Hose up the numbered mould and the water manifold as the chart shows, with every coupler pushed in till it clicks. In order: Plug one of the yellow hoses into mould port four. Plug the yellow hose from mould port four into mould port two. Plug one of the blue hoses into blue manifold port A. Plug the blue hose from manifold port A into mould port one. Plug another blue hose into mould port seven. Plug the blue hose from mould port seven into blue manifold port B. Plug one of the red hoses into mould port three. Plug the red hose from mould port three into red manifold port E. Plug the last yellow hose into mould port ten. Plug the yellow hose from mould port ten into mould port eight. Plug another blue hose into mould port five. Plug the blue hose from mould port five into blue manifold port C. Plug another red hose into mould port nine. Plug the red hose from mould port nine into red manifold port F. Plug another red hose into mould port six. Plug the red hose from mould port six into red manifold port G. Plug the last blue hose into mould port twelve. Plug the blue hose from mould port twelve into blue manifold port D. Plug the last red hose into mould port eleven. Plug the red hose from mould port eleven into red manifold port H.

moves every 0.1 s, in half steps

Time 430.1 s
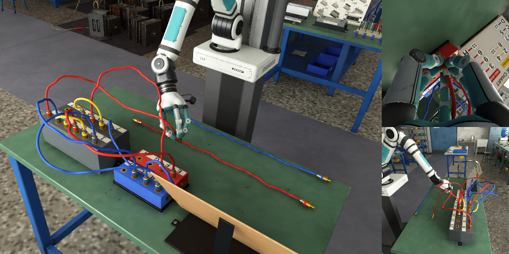C536 R499672477522573436471442424015t500481644i512495646m508509646r490511645l484494647e522546573

R451486472485466562500
R443490452489474549500
R443498438494486528500
R447502434497494511500
R453504440
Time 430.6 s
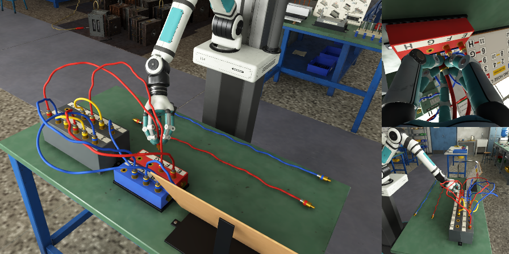C536 R484671463508573432509432427015t500481644i512495646m508509646r490511645l484494647e519551567

R463504453
R481502474
R494500494
hold
hold
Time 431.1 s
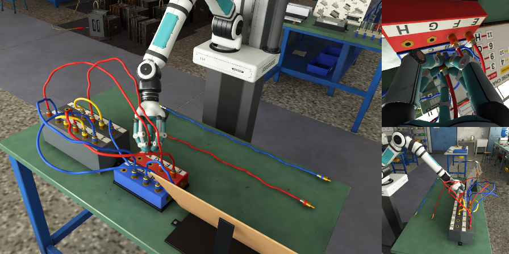C536 R479671456508573432510432427015t500481644i512495646m508509646r490511645l484494647e517556563

hold
hold
hold
R500500506
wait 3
R500510503501500501500
R500520503503500503500
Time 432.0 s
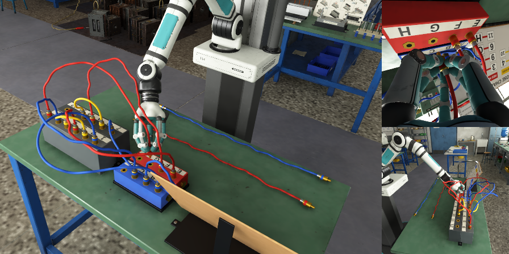C536 R478673456507574433510433427015t500481644i512495646m508509646r490511645l484494647e516556563

R501526501
R501526501500500503500
R501520504500500503500
R501516504
R500512506
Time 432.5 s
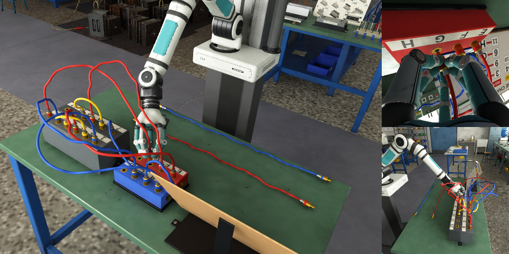C536 R479679456506574433511433426015t500481644i512495646m508509646r490511645l484494647e516559561

R499510504
R499510504
R501510504
R501508504m490487491
hold
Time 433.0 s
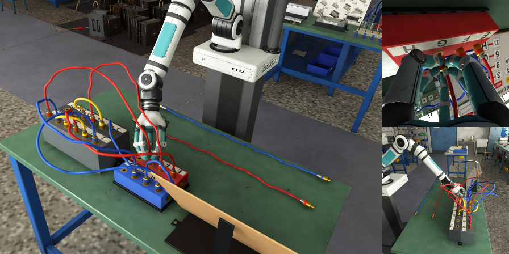C536 R478681456506574433511433427015t500481644i512495646m508509646r490511645l484494647e515560560

hold
hold
R500504503501500501500t500512493i476509482m484479482r515482485l527510482
R500506503503500503500t500521486i465512469m477470468r522473472l538514468
R500510503501500504500t500523485i463513467m476469466r523471470l539514466
R501512501i463512466l539514465
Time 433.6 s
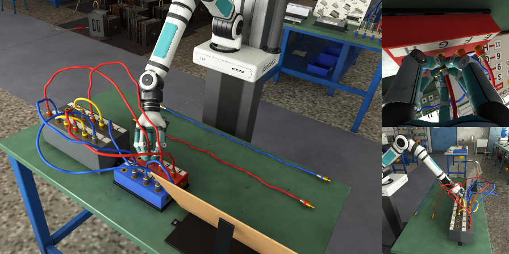C536 R478681456504575434512434426013t500483643i511496646m507509646r490510645l485494647e515561559

R501514501t500521486m477469466r523472470
R501520501
R501524501
R501526501
R501522501
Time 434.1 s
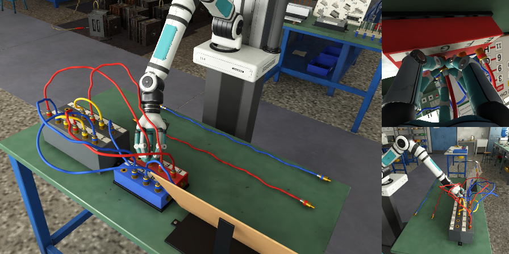C536 R478683456504575434513434426013t500484642i511497646m507510646r490511645l485495647e515562559

hold
R501520501501500499500
hold
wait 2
R501514501
R501508501
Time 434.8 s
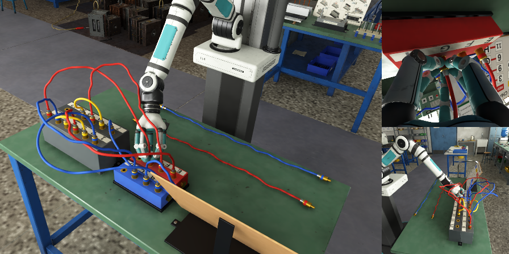C536 R478683456504575434512434426013t500484642i511497646m507509646r490511645l485495647e515562559

R501504501
R501500501
R501498501
R500496503
hold
